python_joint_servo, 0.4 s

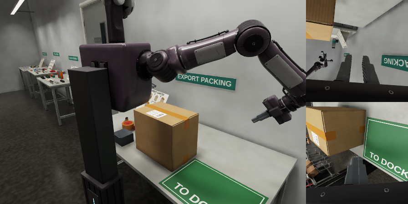R joints -33 116 -34 70 45 85 -17, 363 -522 382, 0 75 -67, 0 -67 -75, 0. L joints 84 51 -100 58 -42 65 37, 617 241 391, 10 -90 -42, 99 11 0, 20. Torso joints 896. Base. Camera -497 -619 725, 75 59 -32, 61 -79 -3
right.servo_j([-0.584, 2.022, -0.592, 1.218, 0.787, 1.482, -0.295])
right.gripper.move(0.000)
left.servo_j([1.471, 0.885, -1.746, 1.018, -0.741, 1.139, 0.644])
left.gripper.move(0.020)
torso.move(0.896)
base.move(0.000, 0.000, 0.000)

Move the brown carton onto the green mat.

right.servo_j([-0.811, 2.009, -0.303, 1.216, 0.576, 1.453, -0.182])
right.gripper.move(0.040)
left.servo_j([1.471, 0.932, -1.776, 1.108, -0.755, 1.108, 0.594])
left.gripper.move(0.060)
